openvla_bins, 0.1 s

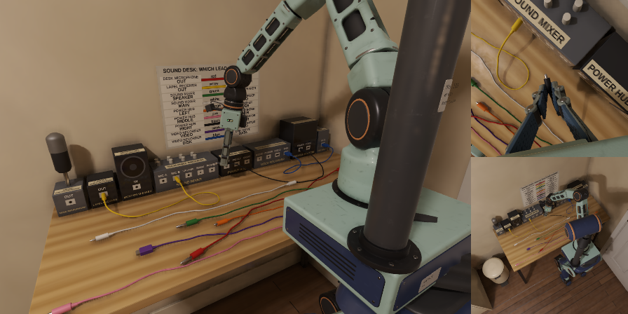R -38 8 898, -16 91 37, 9 -36 93, 12. Base. Camera 437, -2 -93 -36

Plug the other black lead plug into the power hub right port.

134 126 131 127 142 132 11 128 128 128
